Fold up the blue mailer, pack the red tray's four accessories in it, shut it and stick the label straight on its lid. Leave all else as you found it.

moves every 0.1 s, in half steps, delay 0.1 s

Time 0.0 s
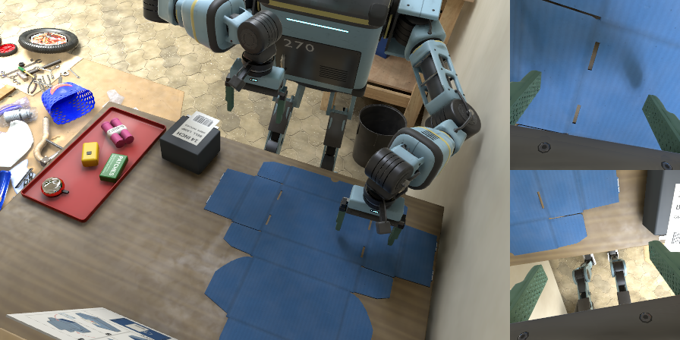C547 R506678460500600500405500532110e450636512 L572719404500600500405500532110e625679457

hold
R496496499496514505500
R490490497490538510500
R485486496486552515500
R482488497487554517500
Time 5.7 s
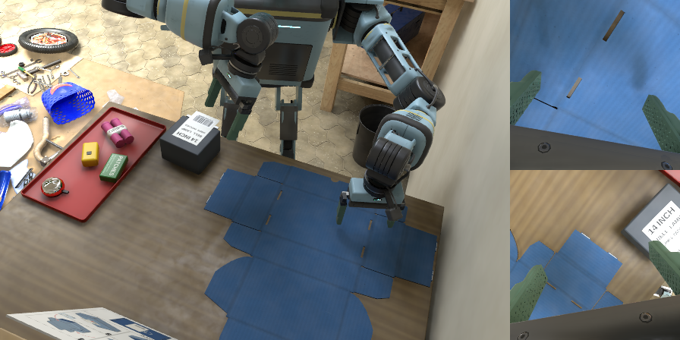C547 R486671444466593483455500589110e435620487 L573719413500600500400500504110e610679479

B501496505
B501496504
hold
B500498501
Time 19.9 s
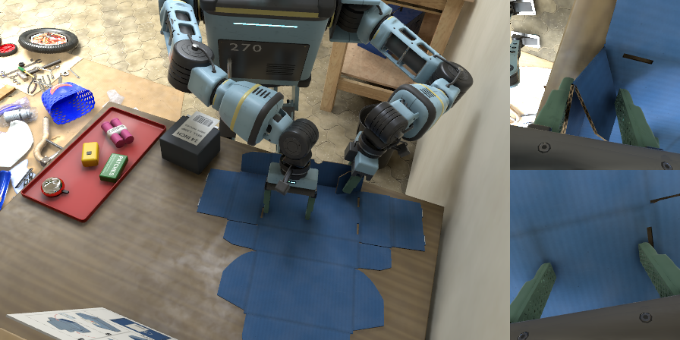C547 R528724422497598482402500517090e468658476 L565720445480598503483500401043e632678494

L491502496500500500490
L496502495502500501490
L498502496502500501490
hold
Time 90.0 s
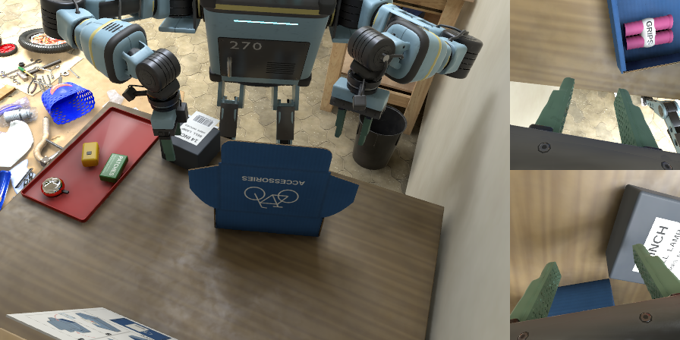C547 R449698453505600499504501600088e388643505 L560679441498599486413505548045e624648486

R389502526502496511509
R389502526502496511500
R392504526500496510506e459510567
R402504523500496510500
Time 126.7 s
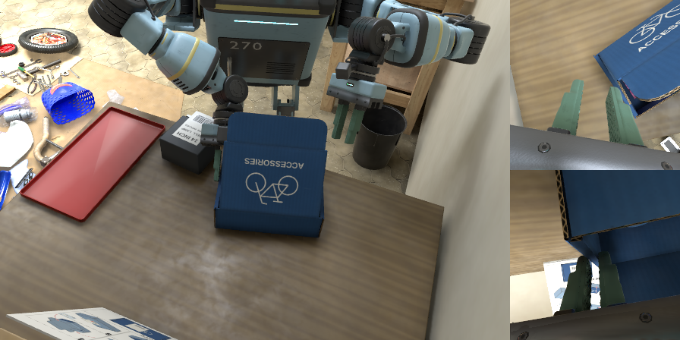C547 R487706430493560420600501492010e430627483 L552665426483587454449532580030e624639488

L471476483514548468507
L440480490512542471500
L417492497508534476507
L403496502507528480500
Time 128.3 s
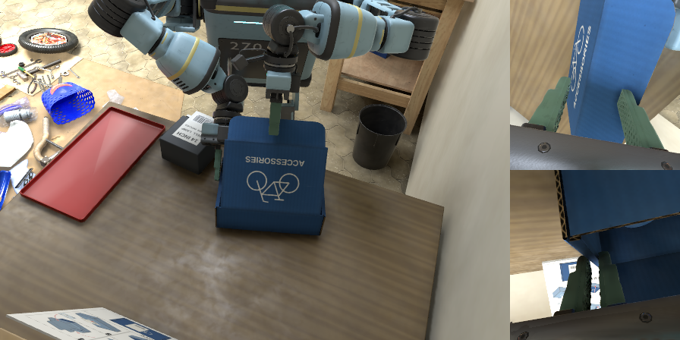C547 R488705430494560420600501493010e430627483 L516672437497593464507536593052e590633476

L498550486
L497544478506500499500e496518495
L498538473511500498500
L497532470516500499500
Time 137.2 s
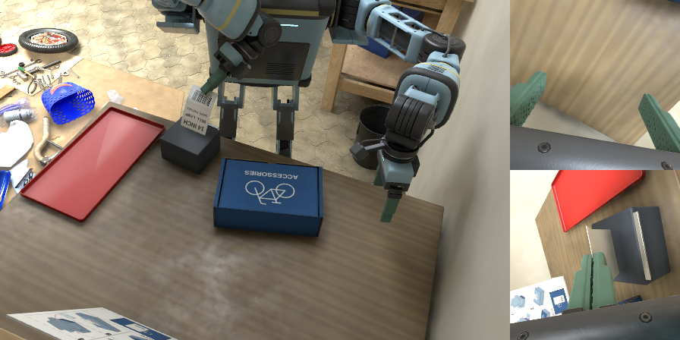C547 R476678484434561456531576558000e448605493 L575691406499599488510512599100e612647479

R548482424508486499500
R555498411510484497500
R556506407511482496500
R556506407510480497500
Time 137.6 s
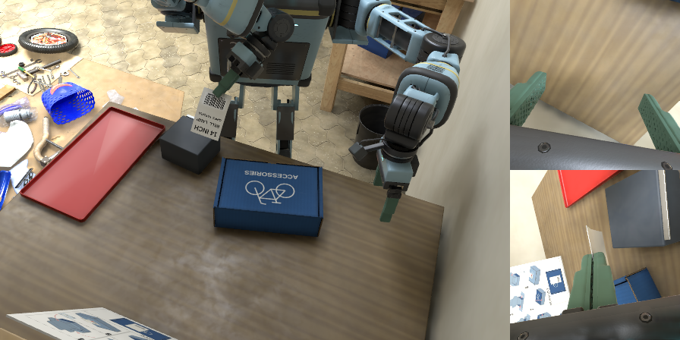C547 R487676466440565454525570567000e449610489 L575691406499599488509512599100e612647479

R557508405510480497500e524524485 L500500500
R557508405510480497500e528524486 Le502494501
R557506405511480496500e529528485
R556506407509482494500
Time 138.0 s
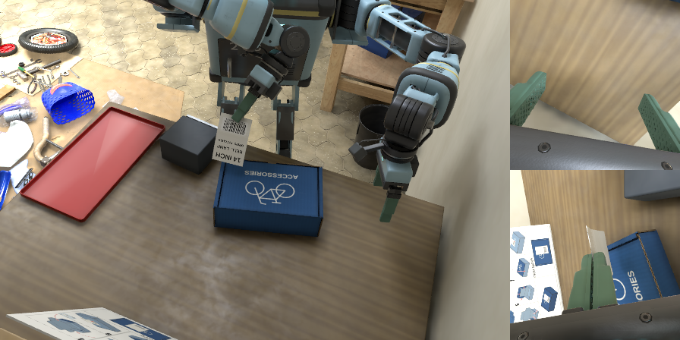C547 R500677445449571451517564575000e455616486 L575691406499599488509512599100e612646480

R551508413508482496500
R547508422507484498500
R540506438507486498500
R532504451504490498500
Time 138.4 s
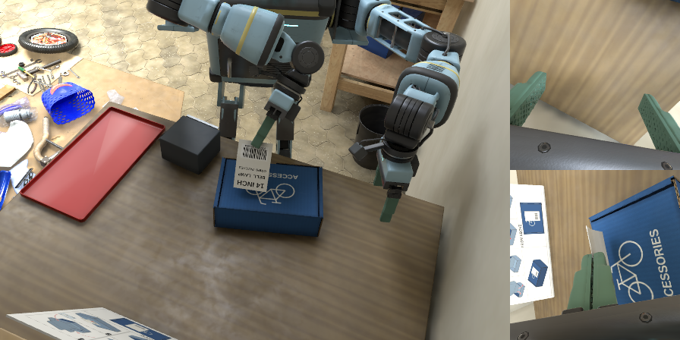C547 R509678428456575451509558581000e463623483 L575691406499599488509512599100e612646480

R516502472501494498500
hold
hold
hold
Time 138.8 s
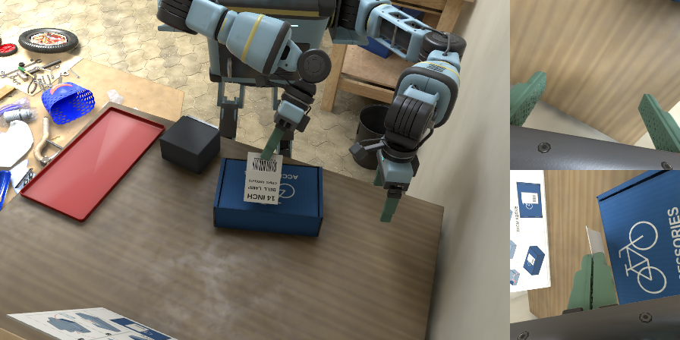C547 R511679425458576451508557582000e465624483 L575691406499599488509512599100e612646480

R502516501
R503532502
R502538511497500500500
R501534521
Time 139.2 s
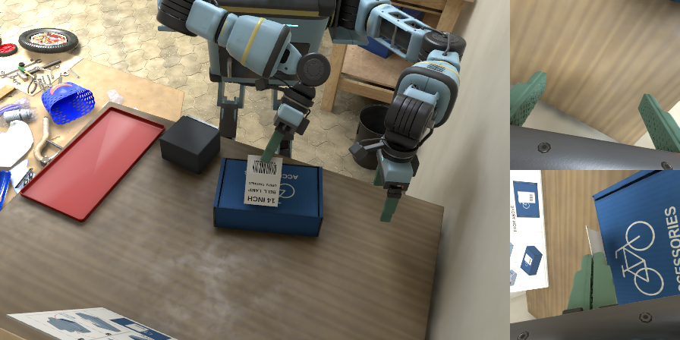C547 R512684426457575450508558581000e465626482 L575691406499599488509512599100e612646480

R503530530496500499500
R503530530493500500500
R502532527492500501500
R502536524493500502500
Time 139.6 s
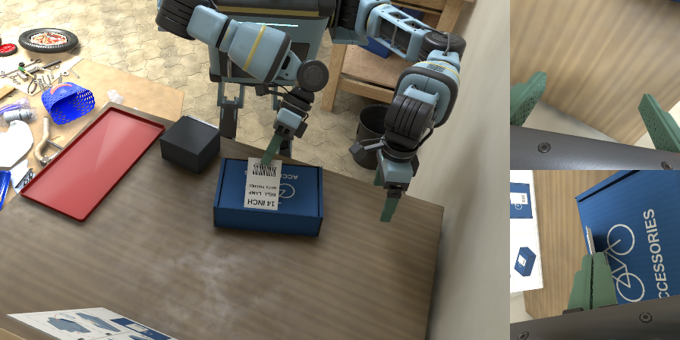C547 R512691432457572446507562578000e465628481 L575691406499599488509512599100e612646480

R501536518493500500500
R502538514493500500500
R502536511492500501500
R503532510497500500510
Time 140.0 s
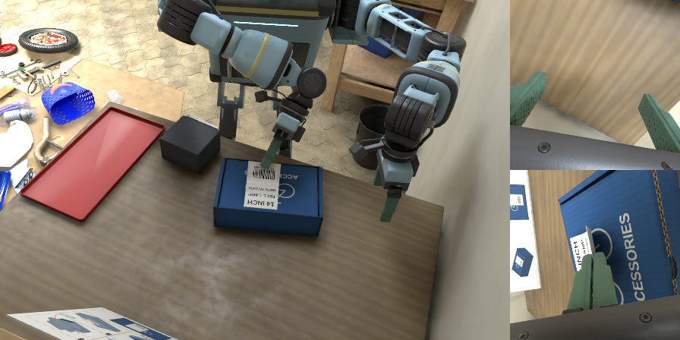C547 R512698435457569442507566575000e467631481 L575691406499599488509512599100e612646480

R501520506518500499500
R499512504541500496520
R499508502551500496500
R501508506548500496500
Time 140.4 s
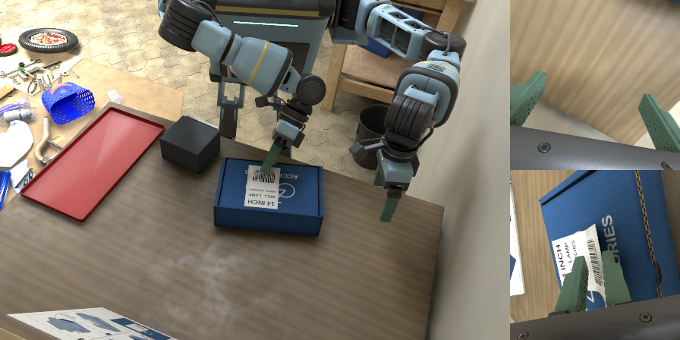C547 R513703436458582461508547588021e465635479 L575691406499599488509512599100e612646480

R503500522530500497500
R502492540511498496500e489486502
R502488547499494484500
R503486542498490473500
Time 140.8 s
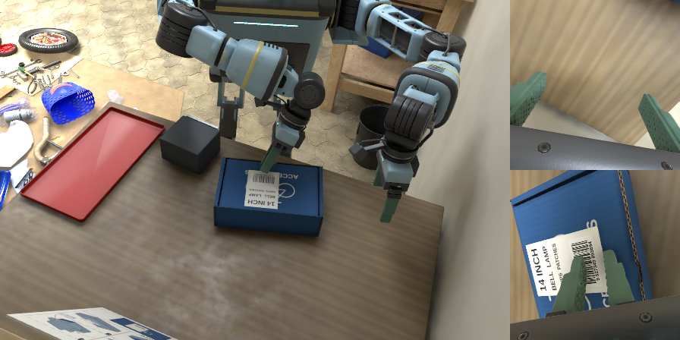C547 R513702443465589471508534594021e461633479 L575691406499599488509512599100e612646479

R501490526499494479500
hold
hold
R503500500500500500500
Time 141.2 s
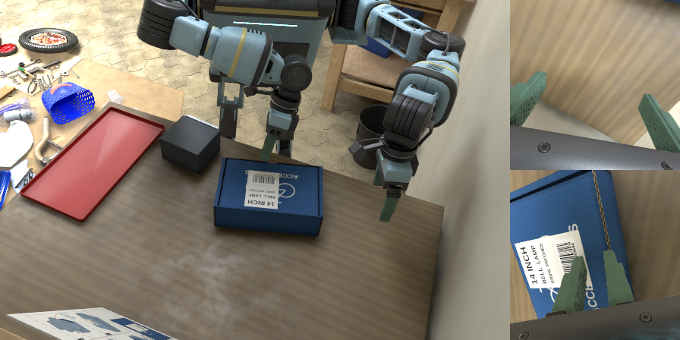C547 R514700446474591469509534593021e454632479 L575691406499599488509512599100e612646480

R501500498500498497480
R498496489498496489500
R498496473499492479500
R497508458499490472500
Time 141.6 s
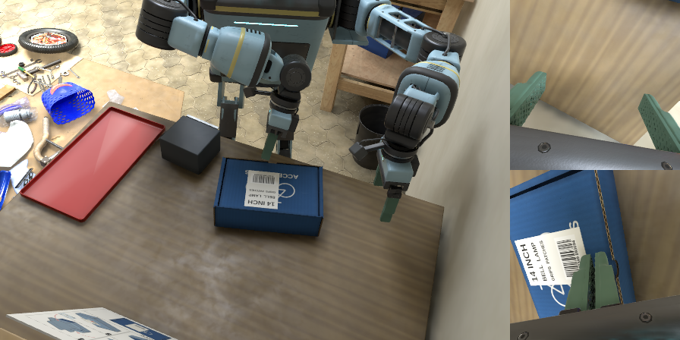C547 R514700444483593467509535593000e449633478 L575691406499599488509512599100e612646480

R496522452498490473500
R497532468498494483500
R500534487
R501522498
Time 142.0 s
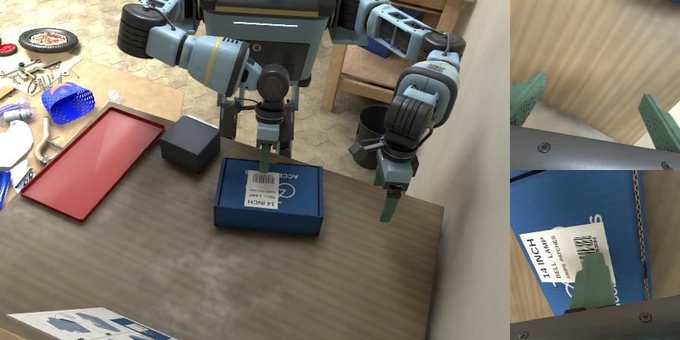C547 R513705437497594466509534593000e442639477 L575691406499599488509512599100e612646480

hold
hold
hold
R500490490
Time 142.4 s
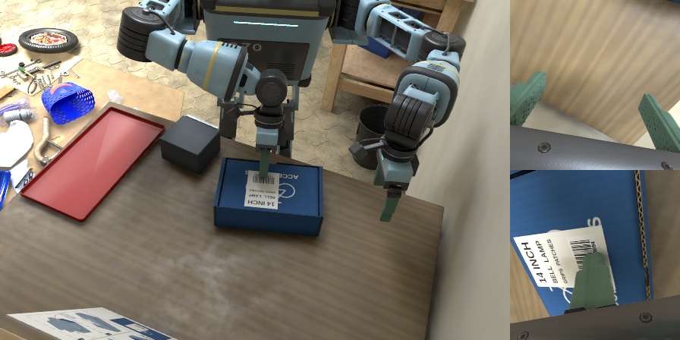C547 R513706437497594465509535593000e442639477 L575691406499599488509512599100e612646479

R500478477
R498480453
R495496441
R496516456
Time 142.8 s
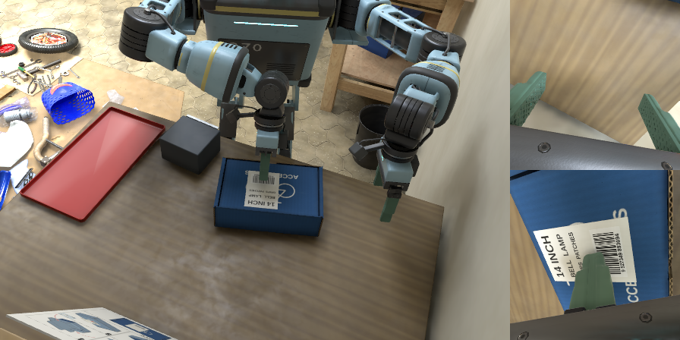C547 R512703428497594466509534593000e444640477 L575691406499599488509512599100e612646480

R498526483
R500518497
R500506500
R500494497
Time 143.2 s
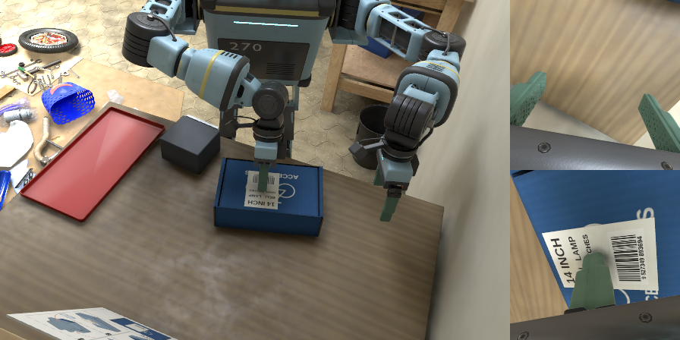C547 R512706425497594465509535593000e445642476 L575691406499599488509512599100e612646480

R500480490
R498480463
R495494444e525506497
R496514456
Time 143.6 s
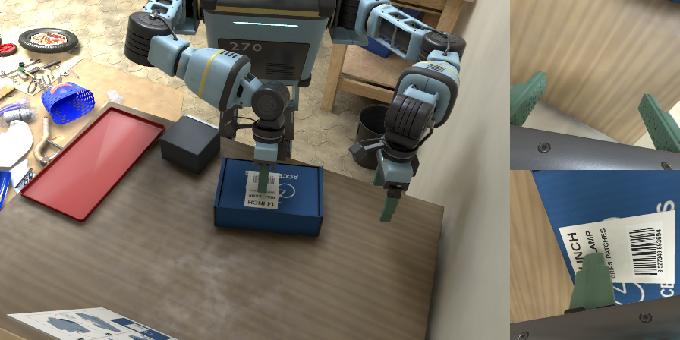C547 R511703418497594466509534594000e447642476 L575691406499599488509512599100e612646480

R498526483
R501520498
R500508500
hold
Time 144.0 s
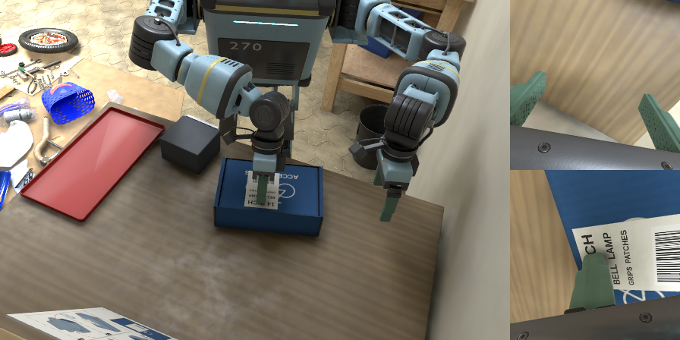C547 R511705416497594465509535593000e448643476 L575691406499599488509512599100e612646480

hold
R500478500
R498448503502498501518
R488424519502488504500
R478424539502476507540
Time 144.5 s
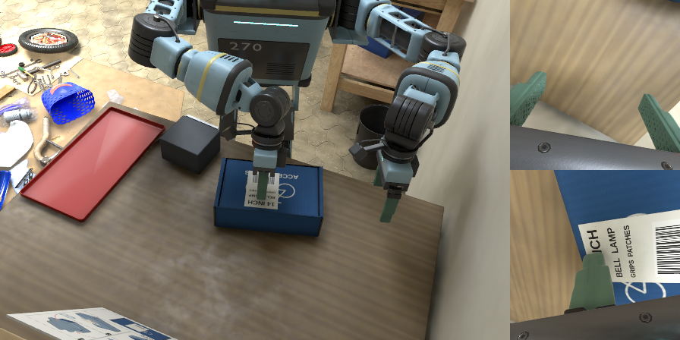C547 R510696418497594466505534594015e446638477 L575691406499599488509512599100e612646480

R468436551504466508531
R462452559506460509540
R462460564507458510529
R463462562506458509537
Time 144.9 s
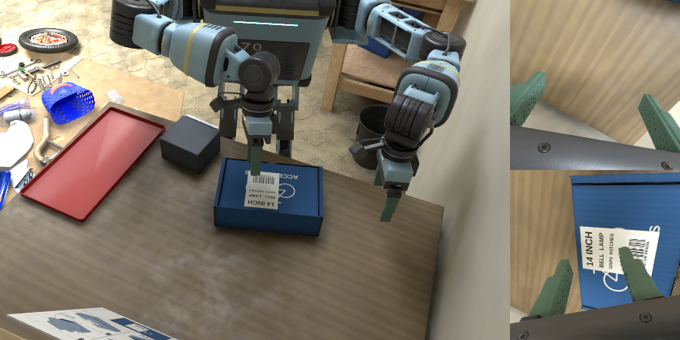C547 R503684430500595469476530592072e433631481 L575691406499599488509512599100e612646480

R464464561506462509500
R469468554506466509522e457476523
R474474543506470509500
R480482533504478505500
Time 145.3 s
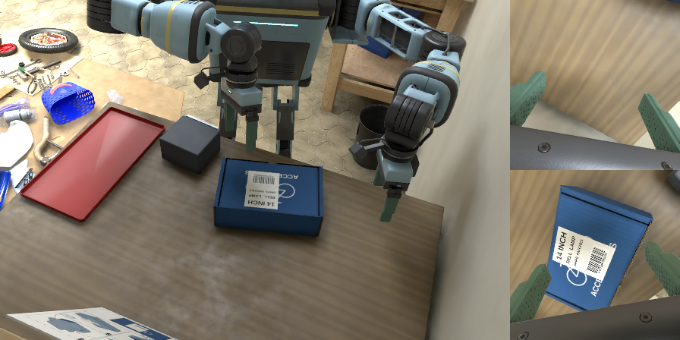C547 R496677442501596472450525583108e423626486 L575691406499599488509512599100e612646480

R489490517503490502500
hold
hold
R500502500500500500500
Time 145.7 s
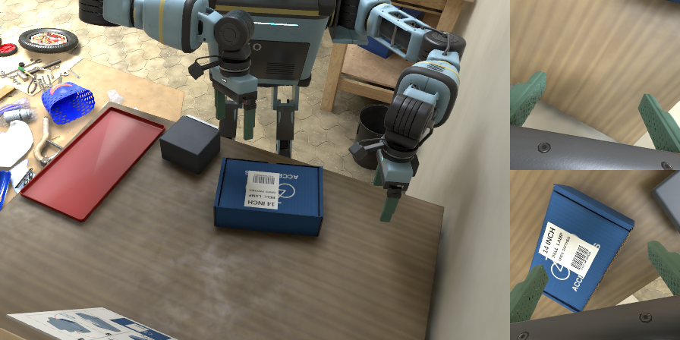C547 R494675444502596473446523581108e422625487 L575691406499599488509512599100e612646480

hold
hold
hold
hold
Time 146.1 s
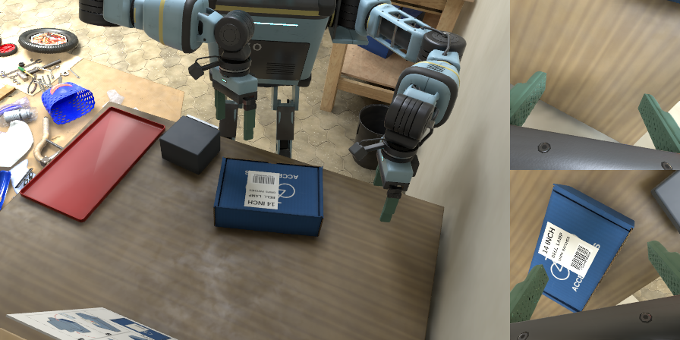C547 R494675444502596473446524581108e421626487 L575691406499599488509512599100e612646480

hold
hold
hold
hold
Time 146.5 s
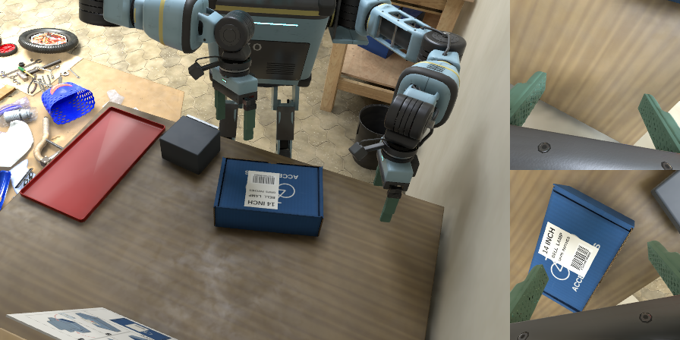C547 R494675444502596473446524581108e421626487 L575691406499599488509512599100e612646480

hold
hold
hold
hold
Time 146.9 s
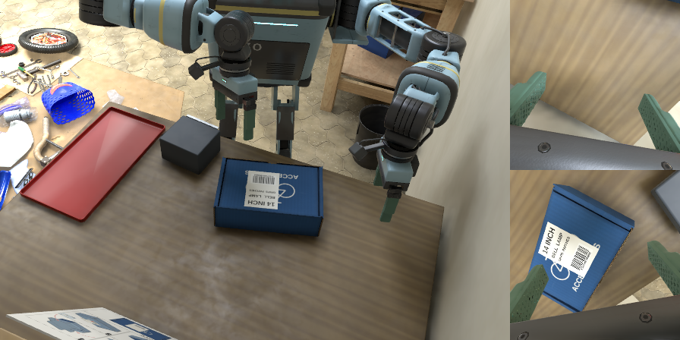C547 R494675444502596473446524581108e421626487 L575691406499599488509512599100e612646480

done
